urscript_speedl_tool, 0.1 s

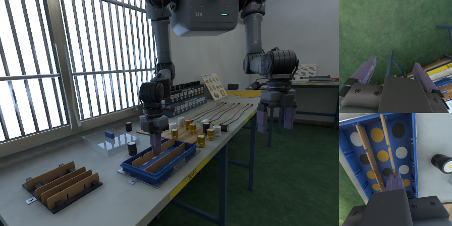R -65 286 638, 0 100 0, -82 0 58, 2. L 341 211 590, 0 100 0, -97 0 -25, 94. Base. Camera 332, -1 24 97, 100 6 0

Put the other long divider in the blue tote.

speedl(in_tool([0.000, 0.000, 0.042, 0.00, 0.00, 0.00]), a=5) # right
rq_move(212) # right
speedl(in_tool([0.000, 0.000, 0.000, 0.00, 0.00, 0.00]), a=5) # left
rq_move(0) # left
set_base([0.000, 0.000, 0.00])
